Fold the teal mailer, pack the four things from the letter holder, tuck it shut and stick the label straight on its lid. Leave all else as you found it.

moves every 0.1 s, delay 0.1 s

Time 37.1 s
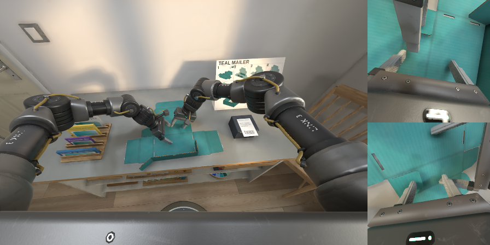C552 R492653364459591494410458488065e561561330 L482658354553585506512500401110e399572319 E500553

R498490501500500500535 L498493499498499502460
R499476500502501499500 L497476499498499504460
R505468499507502496500 L496457500498499506460
R513473493511502492500 L495449495497500508460
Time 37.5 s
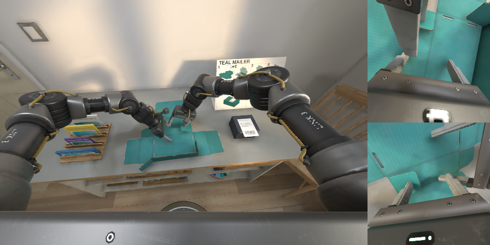C552 R491649363459591495410459488084e563558329 L482654352551586505513499401096e398570318 E500553

R515485485513502489500 L492458483496501509471e501463508
R512497479514503489500 L488472471496501510500e496470503
R507509474514503488500e493492501 L483487459496501510500e493482499
R504515470514503489500e483497500 L481496451496501510500e493490498
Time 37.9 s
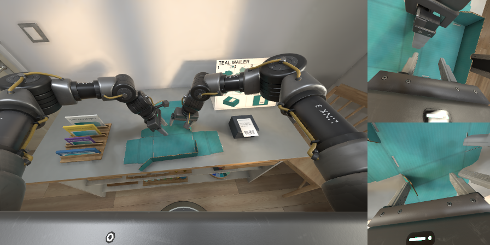C552 R496643357473595515404475485100e568549331 L477637345539592501513496401053e397556321 E500553

R504517468513502488500e474502499 L481500446495501510500e493492498
R505518468513502489500e468509498 L481500445495501510500e498493499
R503524474512502490500 L481499445496501510500e499494500
R500530480510502492500 L481499445496501510500e504495502
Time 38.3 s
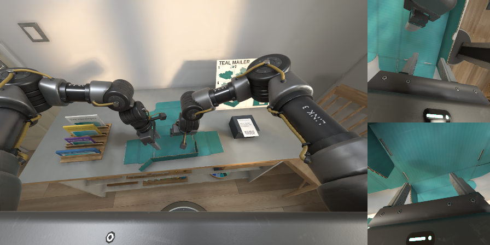C552 R499650345488594533401493485100e560550331 L471637324527596496513492401053e395553320 E500553

R499529489506502495500 L481499446496501510500e508495504
R500522496 L481500446495501510500e513496506
R501512500 L483502448495501510500e517498508
R501510500 L485508454495501510500e523495511
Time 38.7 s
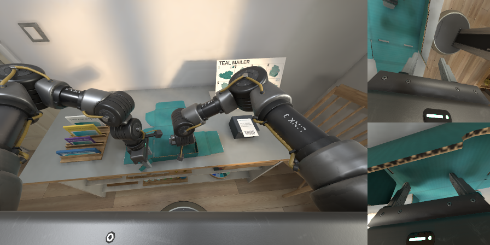C552 R498658342495591541401500487100e550557329 L463637303514599491513489402053e397551322 E500553

L489523471496501509500e527506510
L492535489497500508500
L490531504500500505500
L484516515504500503500
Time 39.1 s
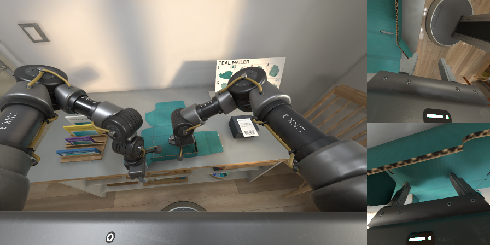C552 R498658342495591541401500487100e549558329 L459646293502599486514486402053e405554325 E500553

L481505522507500501500
L482503526508500501500
L488502530507500501500
L495502531505500501500
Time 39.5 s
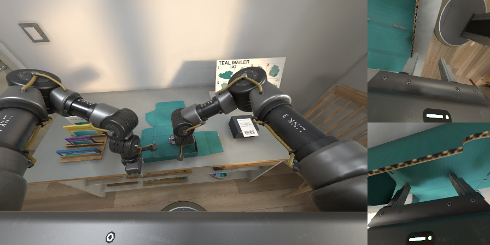C552 R498658342495591541401500487100e549558329 L452649302500600496514496401052e400556323 E500553

L506501532
L514501530501500500500
L522500524
L526500517
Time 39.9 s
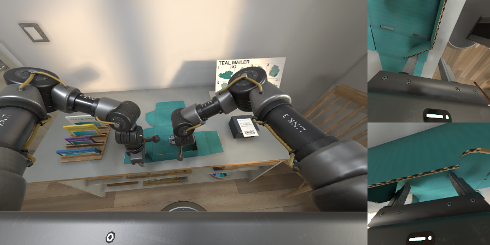C552 R498658342495591541401500487100e549558329 L454649312500600499514499401052e400554323 E500553

L528500509e529498510
L528500504
L525500501
L520500500
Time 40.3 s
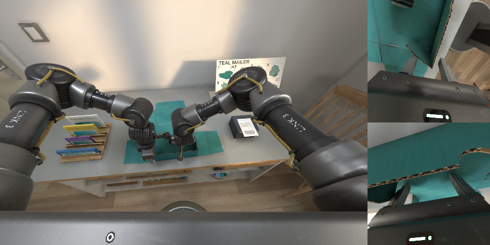C552 R498658342495591541401500487100e549558329 L465649316500600499514499401053e411554327 E500553

L512501500
hold
hold
hold
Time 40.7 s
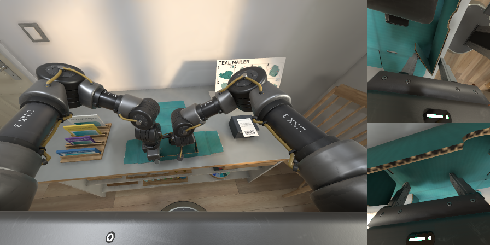C552 R498658342495591541401500487100e549558329 L469649315500600499514499401053e416554328 E500553

hold
hold
L500501502
hold
hold
L500501502
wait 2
L501501500500500500460
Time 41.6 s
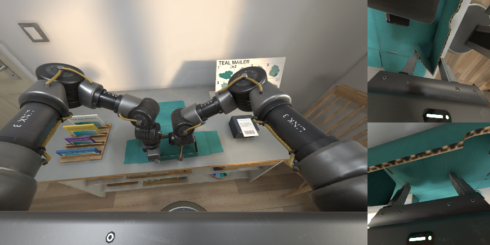C552 R498658342495591541401500487100e549558329 L469649316500600499514499401053e416554328 E500553

L501501499500500500460
L501501499500500500460
L500501500500500500461
hold
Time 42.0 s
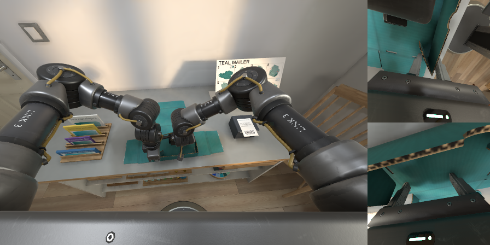C552 R498658342495591541401500487100e549558329 L470649315500600500515500401026e417555328 E500553

hold
hold
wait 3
L500500502499500500540
L500498502499500500540
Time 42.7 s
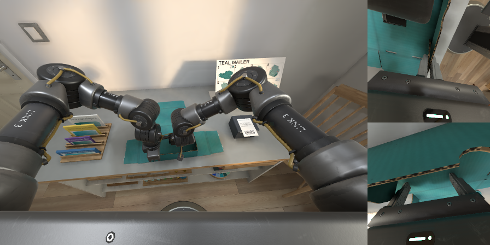C552 R498658342495591541401500487100e549558329 L470649315500600500514500401008e416555328 E500553

L500489502500500500540
L500479502500501500540e504475502
L499472503500502500538e502463503
L497472506500505500500e500464500
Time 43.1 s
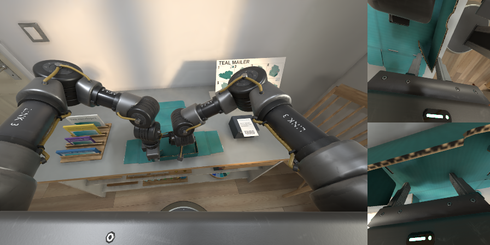C552 R498658342495591541401500487100e549558329 L470645315500600499514499401042e417551329 E500553

L491481512500511500500e490477498
L487491519500517500500
L485499523500519500500
L485502523500520500500
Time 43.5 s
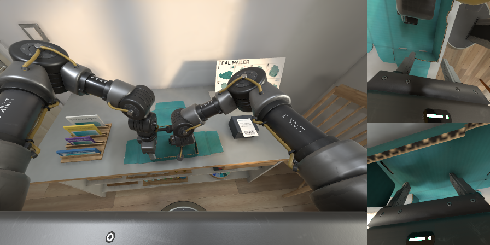C552 R498659342495591541401500487100e549559329 L467638319500600500500500400066e414541328 E500553

L485500523500520499500
L485500522500520499500
L485500522501520500500
L486500523501520500500e485501495
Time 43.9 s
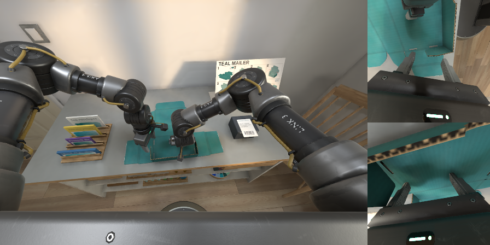C552 R498659342495591541401500487100e549559329 L461638326501600500476500403066e407540326 E500553

L486499523501520500500e486500495
L485500522500520499500e489498495
L485499523501520499500
L486502522501520500500
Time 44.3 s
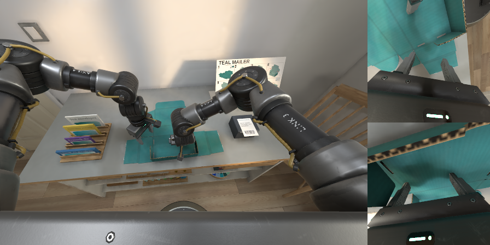C552 R498658342495591541401500487100e549558329 L455636336501600501448501415066e402538324 E500553

L488503522501520500500
L490506520500520500500
L492509519500520499500
L495512518501520499500
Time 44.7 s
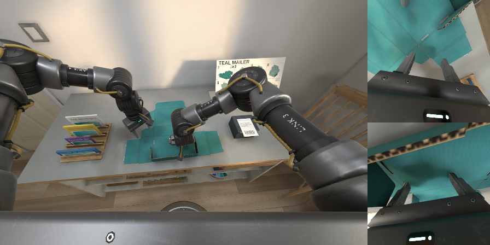C552 R498658342495591541401500487100e549558329 L450637344502600501426502432066e400538323 E500553

L496514517501520500500
L497514517501520500500
L497514517501520500500
L496514517501521499500
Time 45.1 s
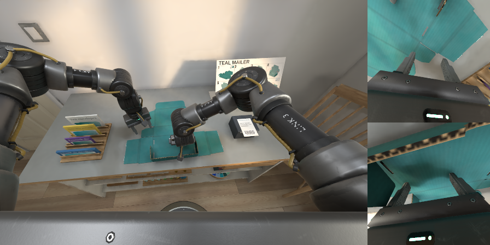C552 R498658342495591541401500487100e549558329 L448642350503600501411503455066e401540324 E500553

L496515517500521499500
L497513516500519500500
L498509511501512500500
hold
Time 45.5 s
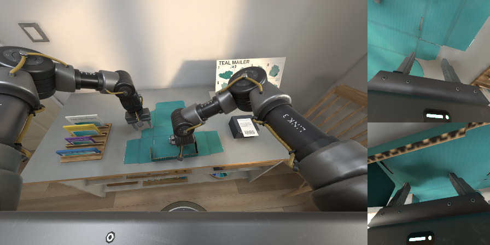C552 R498658342495591541401500487100e549558329 L446647356504600501402504482066e404543325 E500553

hold
hold
L500501502
L500511502499500500500e504505503
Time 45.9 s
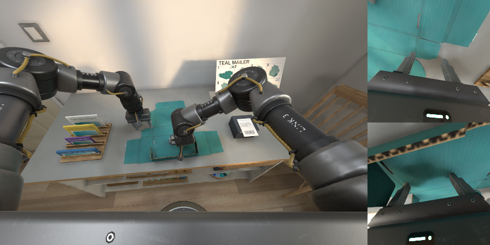C552 R498658342495591541401500487100e549558329 L446648357504600502401505486066e404543325 E500553

L500528501e507516501
L501534500499501499500e507522502
L501527500
L501514502
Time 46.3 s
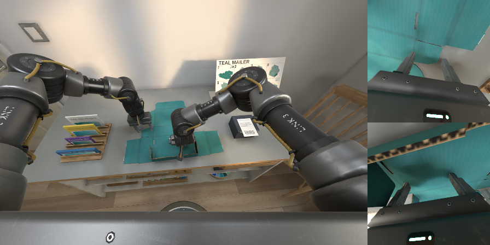C552 R498658342495591541401500487100e549558329 L446654357505600501401505486066e406549326 E500553

L502506501
L505502501
L507502502
L507502502
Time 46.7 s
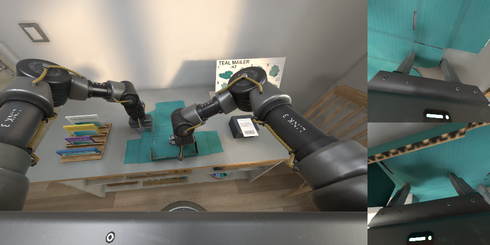C552 R498658342495591541401500487100e549558329 L447659357505600501401505487066e407551326 E500553

L506502502
L506501502
L506498502
L506495502
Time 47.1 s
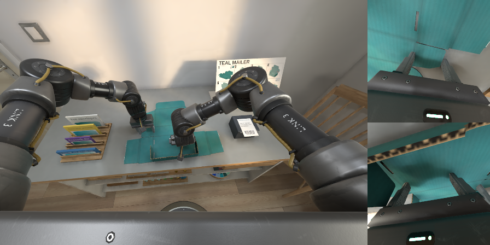C552 R499658342495591541401500487100e549558329 L448659357504600501401504486067e409551327 E500553

L506492502
L507489502
L508487502
L510485502500500497500
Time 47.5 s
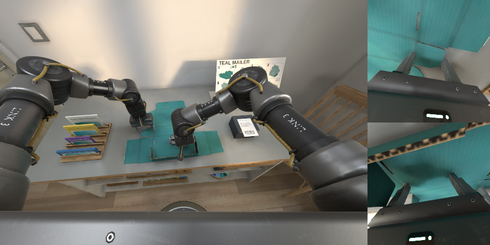C552 R499658342495591541401500487100e549558329 L448657357504600501401504486067e408549326 E500553

L511484502500500495500
L513484502500500493500
L515484503500500492500
L517485503501500492500
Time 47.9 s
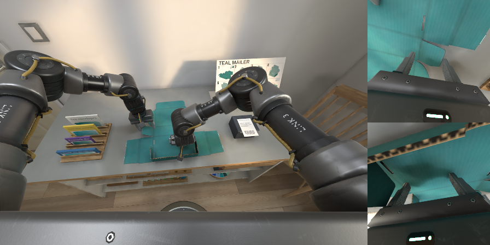C552 R498658342495591541401500487100e549558329 L450651358506600501401506486067e406545326 E500553

L518486503501500492500
L517490504501500493500
L518495504500500493500
L519499504500500493500
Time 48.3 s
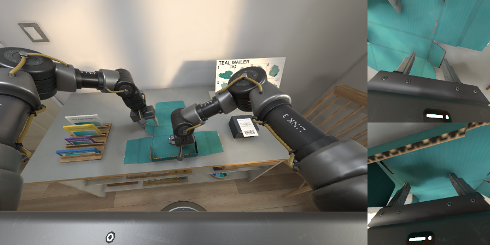C552 R498658342495591541401500487100e549558329 L456644358517599502402517487066e403543325 E500553

L520499504501500493500
L522500504501500493500
L524502504501500494500e507504502
L526505505500500494500
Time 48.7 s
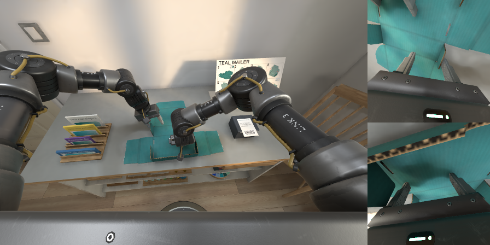C552 R498658342495591541401500487100e549558329 L464643359525597503404526487066e404545325 E500553

L524509505500500494500
L521514504501500493500
L518518504501500493500
L514521503501500494500
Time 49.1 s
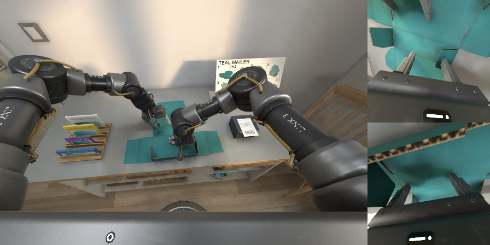C552 R498658342495591541401500487100e549558329 L473646361533594504407534487066e407549326 E500553

L510522502501500494500
L506518502501500495500
L502510502
L498500501499500502500
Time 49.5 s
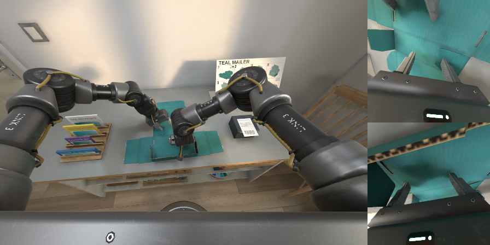C552 R498658342495591541401500487100e549558329 L478653361541591506410541488066e407557326 E500553

L494490501498500509500
L484482499497500515500
L474479498498500519500
L465488496497500520500
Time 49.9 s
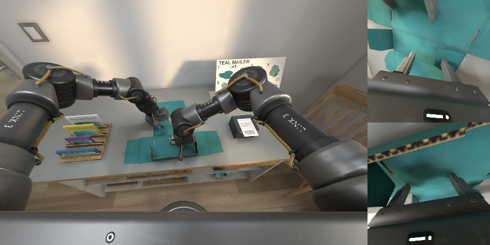C552 R498658342495591541401500487100e549557329 L475649361531595504406532487066e410552327 E500553

L462499497497500519500
L467508498494500515500
L479508500490501509500
L488507501486501504500
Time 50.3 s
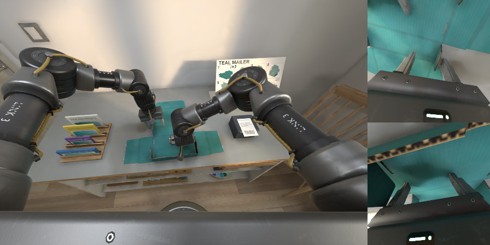C552 R498658342495591541401500487100e549558329 L462647359508600499401508486066e415545329 E500553

L492505502485501501500
L493505503484500501500
L493504503484500501500
L496504502487500501500
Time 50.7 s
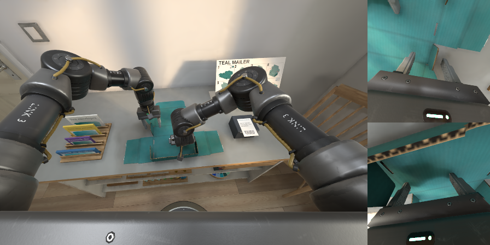C552 R498658342495591541401500487100e549558329 L458649359504598480401502486066e424548330 E500553

hold
hold
hold
hold
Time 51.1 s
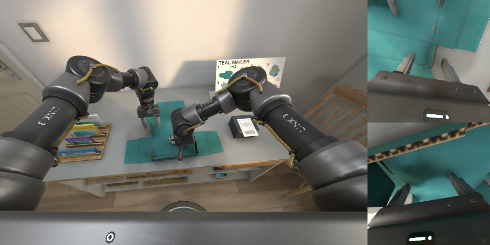C552 R498658342495591541401500487100e549558329 L456650359504595469401500486066e433551331 E500553

L500501502500500500497
hold
hold
L500501501500500500497
